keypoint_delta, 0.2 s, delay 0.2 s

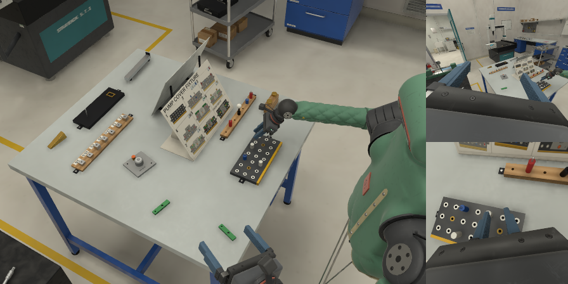R 167 1403 1333, -61 79 5, 9 0 100, 30. L 9 798 442, -53 7 85, 82 30 49, 110. Base. Camera 1491, -2 74 67, 100 3 0

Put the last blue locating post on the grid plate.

R490497591495499523510498521 L500500500 B500500500
